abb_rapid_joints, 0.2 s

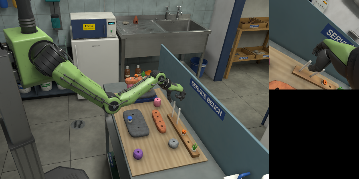R joints 37 16 74 -66 17, 697 -330 1025, 17 -7 -98, 91 -36 18, 45, tips 15 17 124, 23 77 126, 6 77 125, -10 40 66. Torso joints 821. Base. Camera -159 -1019 1767, 52 66 -54, 80 -60 4
MoveAbsJ [37.1,15.9,73.8,-66.1,17.2], vmax, fine, tool0;
g_MoveTo 45.2;
Set_thumb [15.2,16.6,124.1];
Set_index [23.5,76.6,125.7];
Set_middle [6.3,77.0,125.5];
Set_ring [-10.0,40.4,66.2];
Set_torso [820.8];
Set_base [0.0,0.0,0.0];

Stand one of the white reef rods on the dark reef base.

MoveAbsJ [35.8,15.4,71.7,-62.6,17.2], vmax, fine, tool0;
g_MoveTo 27.4;
Set_thumb [15.2,27.6,124.1];
Set_index [23.5,70.6,125.7];
Set_middle [6.3,66.0,125.5];
Set_ring [-9.9,40.4,66.3];
